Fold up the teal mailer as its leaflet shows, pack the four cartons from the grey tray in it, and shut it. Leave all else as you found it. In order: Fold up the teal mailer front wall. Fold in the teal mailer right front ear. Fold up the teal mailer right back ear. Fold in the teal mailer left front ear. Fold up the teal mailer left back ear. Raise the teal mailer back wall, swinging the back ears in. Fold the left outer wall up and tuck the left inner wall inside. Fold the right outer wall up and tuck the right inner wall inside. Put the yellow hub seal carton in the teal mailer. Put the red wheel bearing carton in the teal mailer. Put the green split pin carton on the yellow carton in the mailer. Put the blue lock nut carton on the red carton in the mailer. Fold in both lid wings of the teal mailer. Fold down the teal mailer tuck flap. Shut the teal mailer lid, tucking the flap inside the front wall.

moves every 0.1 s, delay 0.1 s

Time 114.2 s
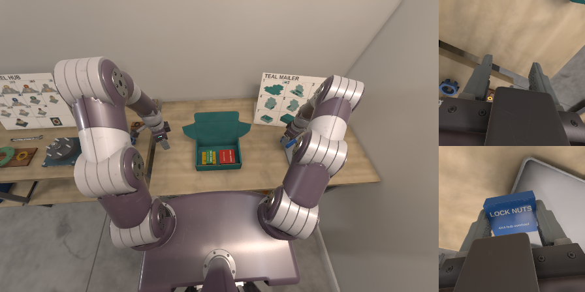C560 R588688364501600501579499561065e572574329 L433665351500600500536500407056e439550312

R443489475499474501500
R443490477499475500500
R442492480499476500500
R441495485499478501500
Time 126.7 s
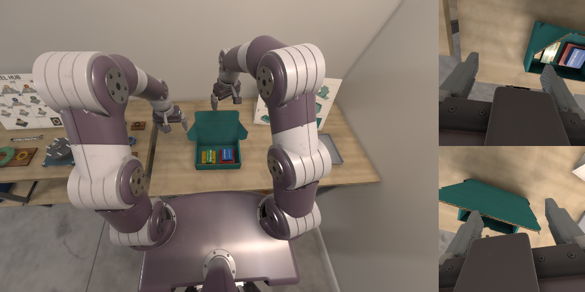C560 R503632380494598517585496553094e526545311 L447645358500599511600499504094e447541300

R501506500
hold
R500501499
hold
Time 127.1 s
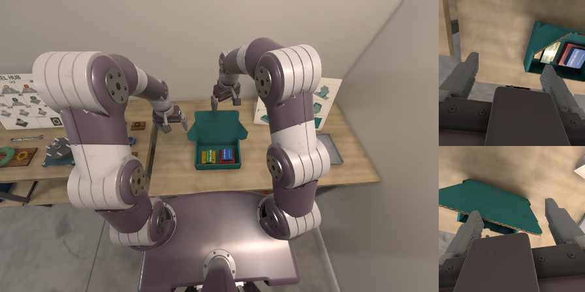C560 R503634380494599516585497552094e526546312 L447645358500599511600499504094e447541300

hold
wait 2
R500502490500498499500
R500504481499495498500
R499507479498489497500
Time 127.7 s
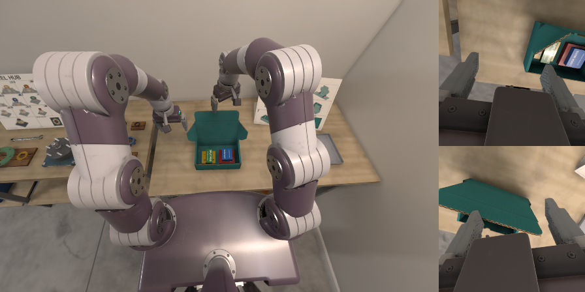C560 R503635379494599516585497553094e526546311 L447645358500599511600500504094e447541300

R497510482497485496500
R496515486497483495500
R496520488497483495500
R495525491497483495500
